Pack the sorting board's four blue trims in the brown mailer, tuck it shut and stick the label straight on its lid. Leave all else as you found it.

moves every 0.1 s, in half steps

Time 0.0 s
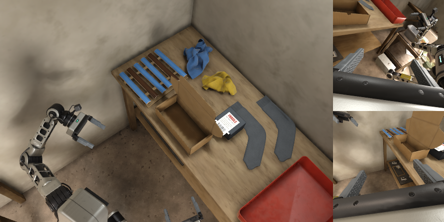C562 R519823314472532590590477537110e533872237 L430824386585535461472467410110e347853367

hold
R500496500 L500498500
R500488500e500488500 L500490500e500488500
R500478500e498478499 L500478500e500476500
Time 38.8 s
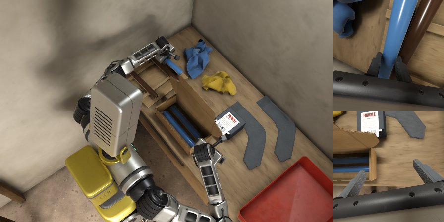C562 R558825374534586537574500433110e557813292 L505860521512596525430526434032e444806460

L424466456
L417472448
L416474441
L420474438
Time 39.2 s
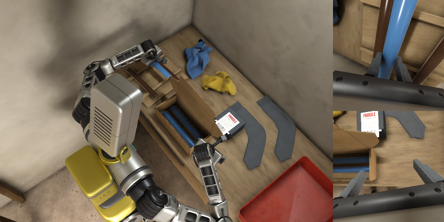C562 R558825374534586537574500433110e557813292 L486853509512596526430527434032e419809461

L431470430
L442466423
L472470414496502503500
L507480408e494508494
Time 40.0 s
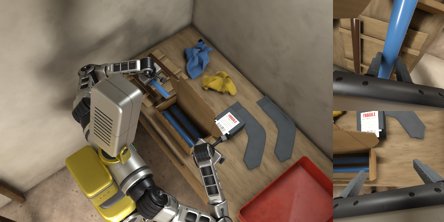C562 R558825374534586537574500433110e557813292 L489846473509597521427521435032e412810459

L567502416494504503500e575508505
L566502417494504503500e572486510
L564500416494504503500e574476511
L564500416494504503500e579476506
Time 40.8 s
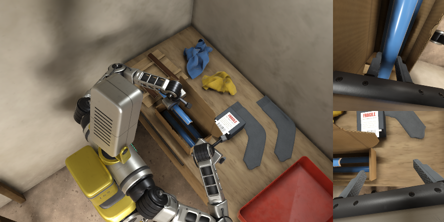C562 R558825374534586537574500433110e557813292 L517846437504599514422512438032e447805459

L564500416494504503500e584488466
L559502421495504502500e578484465
L539500449e551482478
L515498481
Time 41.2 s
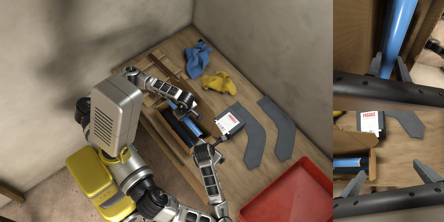C562 R558825373534586537574500433110e557813292 L527847424503599511421509439032e463801453

L501498498
hold
L500500500499500502500 B499500500
B492500500
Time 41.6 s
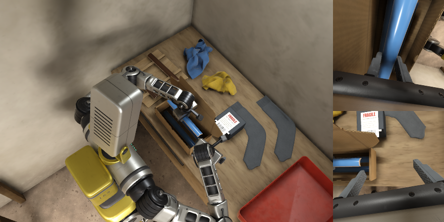C562 R557825373534587537574500433110e556813292 L527847424503599510421508439032e463801453

B481500500
B474500500
B478500500
hold
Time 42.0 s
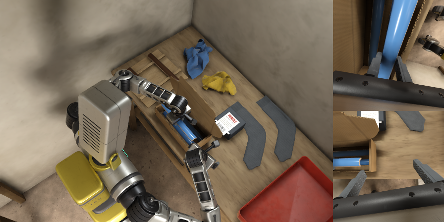C562 R550825368534586538574500433110e550813287 L520846418503599511421509439032e456801448

hold
hold
hold
hold
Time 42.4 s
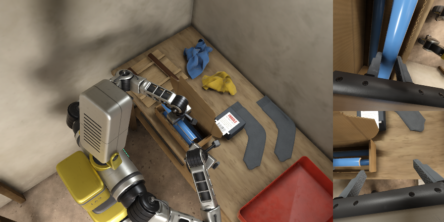C562 R550825368534586537574500433110e549813287 L520847419503599510421508439032e456801447

hold
L504540502
L505582503
L506600506
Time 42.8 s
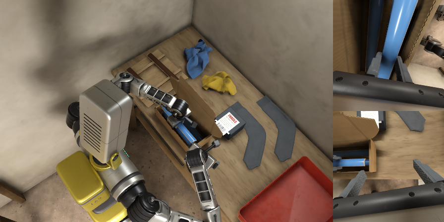C562 R550825368534586537574500433110e549813287 L521855419502599510421508439032e456804446

L506590506
L505566503
L502538501
L502516501
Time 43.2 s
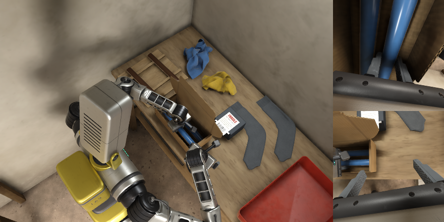C562 R550825368534586537574500433110e549813287 L522870420502599511421508439032e455810444

hold
hold
hold
R500500500500500500460 L500504500500500500510
R500500500500500500460 L500504500500500500509
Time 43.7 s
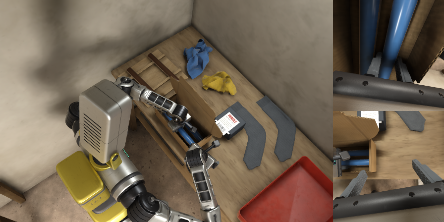C562 R550825368534586537574500433090e549813287 L522870420502599510421508440041e455810444

R500500500500500500460
R500500500500500500460
R500500500500500500464
L500498500
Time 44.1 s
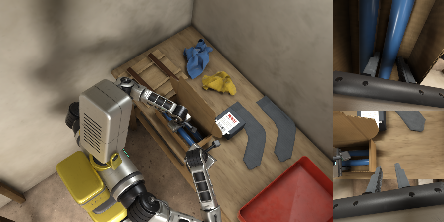C562 R550825368534586537574500433030e549813287 L522871420502599510421508440041e455810444

R505496507497488501500 L499476497
R509486521491468500500 L498434495
R513478530487452500500 L498404492
R511478534486446501500 L496394495
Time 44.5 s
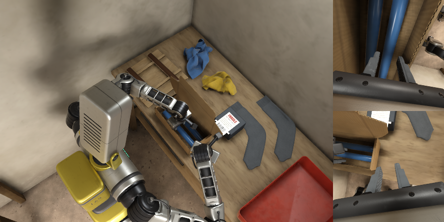C562 R552823372526589538586496450030e552810289 L522859418503599510421509440041e456806446

R511478534486446501500 L487402511496500498500
R514478533486446501500 L475416537492500498500
R514478533486446501500e520458534 L466430561488500498500
R512478532487448500500e519454536 L462440573486502497500
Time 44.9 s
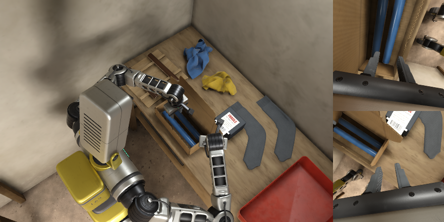C562 R555817380508594534600494493030e555803297 L516838427505600504421506439041e450798452

R515482531487450500500e516456538 L461444576484502496500
R518490533488452500500e512458541 L461446576484500496500
R522496535488456500500e508466543 L462446577484500496500
R526504537488460500500 L464448578486500497500
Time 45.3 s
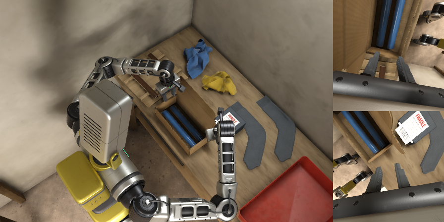C562 R559816387497597526596495527030e558794306 L507827444509599492420502439041e436792459

R526508539491464500500 L478452582489500496500
R526510539491464500500 L500460587490500497500
R528510540491464500500 L526470590494500499500
R529510539491464500500 L548484588
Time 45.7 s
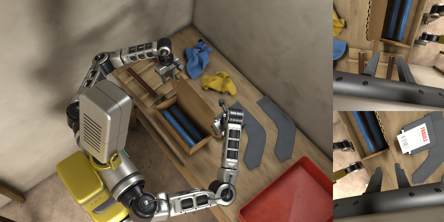C562 R565818396491598517585499552030e557790318 L509819462511598486421500439041e433788461

R522508530494472499500 L546494566
R510504515496486498500 L525498530
hold
hold
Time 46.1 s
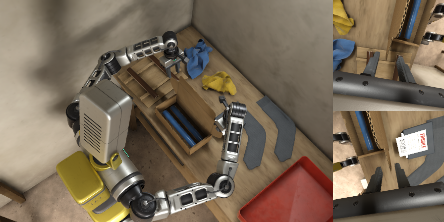C562 R566818399490599514580500560030e556788325 L513818469510598486421500439041e441785459

R501500498500500500500
L502502501500500500500
R500500500
hold
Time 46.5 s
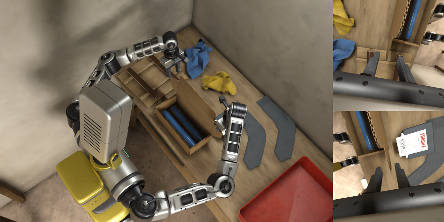C562 R567818398490599513580500560030e556788325 L513818469510598486421500439041e441785459

R498514504 L502514496
R496538507 L504540493
R493558508 L503560490
R493564508 L505564491
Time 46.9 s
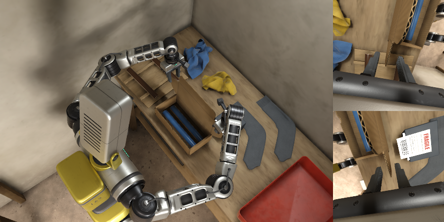C562 R566827400490599513580500560030e555791325 L514827467510598486421500439041e440788459

R494550506 L504548493
R496524503 L503522495
L501504498
L498500499
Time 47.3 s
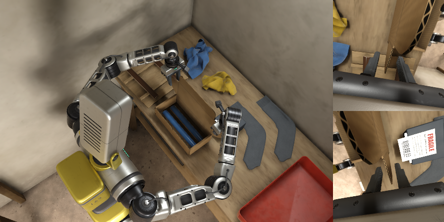C562 R565832400490599514580500560030e554794324 L515832466510598486420500439041e440791458

R500500500
hold
R500500500500498500470 L500500500500500500460
hold
hold
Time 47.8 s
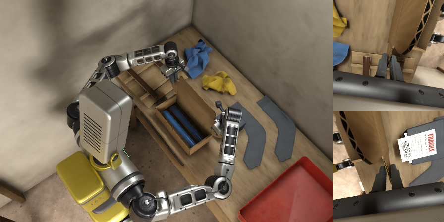C562 R565832400490599513579500561002e554794324 L514832466511598486421500439003e439791458

hold
R498500499500510500500 L496500498500490500500
R493500496500530500500 L494500494500472500500
R489500494500542500500 L491500491500458500500
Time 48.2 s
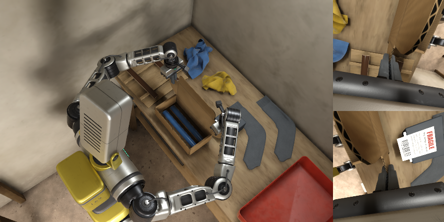C562 R565832400491599515585500553002e555795323 L514832466512598488427500432002e438792459

R487500495500546500500 L492500489500454500500
R487500495499546502500 L492500489499454502500
R488500498499546502500 L493500487499454502500
R488500498499546502500 L493500487500452500500
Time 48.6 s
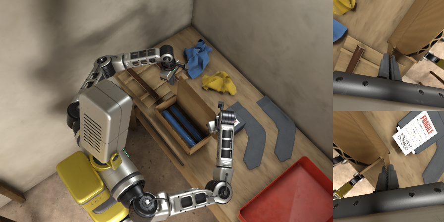C562 R562832399496599517598500522002e555797320 L512832464515598492454500411002e434793459

R487500500500548500500 L496500486500454500500
R487500500500548500500e495514502 L498500487500454500500e496512498
R487500500499546502500 L498500487500454500500
R487500502499546502500 L499500486500454500500
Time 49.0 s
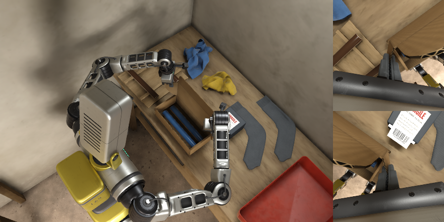C562 R559832399503598517599500488002e554799320 L511832461517598498486501401002e432795459

R487500502499546502500 L500500487497454501500
R486500504500546500500 L500500487498454499500
R488500505500546500500 L502500488500452500500
R487500507501546498500 L500500487501452498500
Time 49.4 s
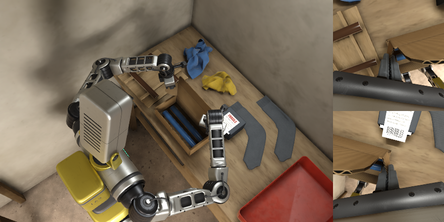C562 R557832400508598516589500455002e553800322 L511832458517598504520500402002e432796459

R485502503505546496500 L499502486503454495500
R481504501509544491500 L496504482506456489500
R480506498513542489500 L494506481507458483500
R477508496518538485500e500510487 L491510479510462478500
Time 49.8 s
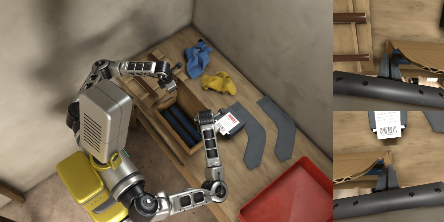C562 R553833400520596518570499429002e552803322 L511833455522597514551501414002e430798459

R476512494521534482500e503510479 L488512480513466473500
R475516491524526477500e500516475 L484518480517474468500
R475522487527514471500e502514467 L478522481521486466500
R476526482527506467500e504510463 L476526482525496463500
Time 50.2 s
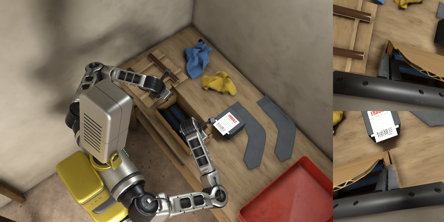C562 R549835398538588528556502417002e552806317 L508835451536589529565499424002e420803458

R478528481525502466500e504504468 L476530485526498464500
R483522486519500474500e504498480 L482524488519500474500
R492512493508500489500e504496493 L491512495508500489500
L498504499
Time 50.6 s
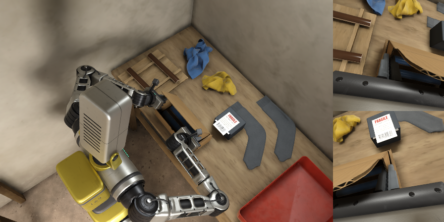C562 R544840395556572541557503418002e553806312 L504840448554572543565496424002e410806456

hold
hold
L500502500498500499512
hold
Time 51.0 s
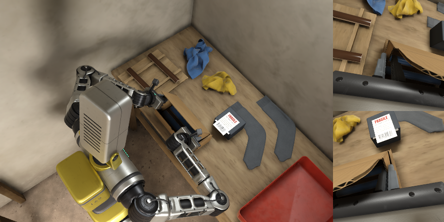C562 R544840395556572541556503417002e553806312 L504840448554572543565496424014e410806456

L502500501500500500500
hold
L489482492496500507500
L464452474486500517500
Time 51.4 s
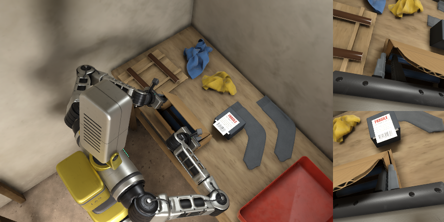C562 R544840395556572541556503417002e553806312 L502838446552575541565496424014e410806457

L447446489487508520500
L440470535497524514500
L453482561503540506500
L482472549507552504500
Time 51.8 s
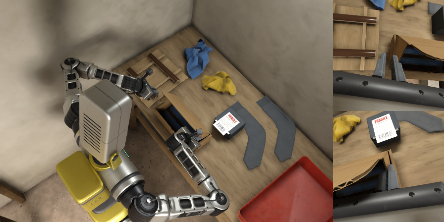C562 R545840395556572541556503417002e553806312 L492831451551580531553500415014e396794458

L510458528510560503500
L524450515510564503500
L526448512510564503500
L527448508510562503500
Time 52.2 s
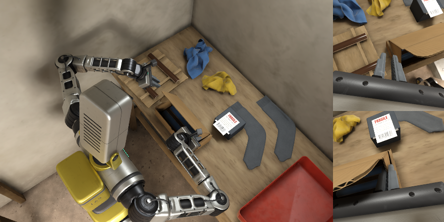C562 R545840395556572541556503417002e553806312 L495821456559580511510507401014e392788458

L527450505510562503500
L527452505509564505500
L532460488509562505500
L544474453510558503500
